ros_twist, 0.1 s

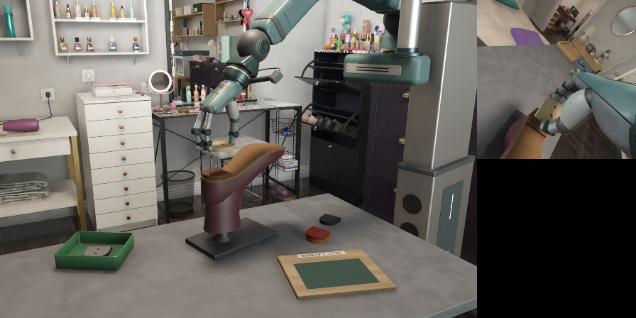R 46 743 255, 0 1 -100, 0 100 1, 50, tips 15 11 124, 21 74 125, 4 76 125. Base. Camera -695 1304 473, 74 -62 -26, -64 -77 -1

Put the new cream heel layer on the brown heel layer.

twist: {linear: {x: 0.000, y: 0.000, z: 0.000}, angular: {x: 0.00, y: 0.00, z: 0.00}}
gripper: {position: 0.035}
thumb: {thumb_x: 0.000, thumb_y: 0.000, thumb_z: 0.000}
index: {index_x: 0.000, index_y: 0.000, index_z: 0.000}
middle: {middle_x: 0.000, middle_y: 0.000, middle_z: 0.000}
cmd_vel: {linear: {x: 0.076, y: 0.000}, angular: {z: 0.03}}
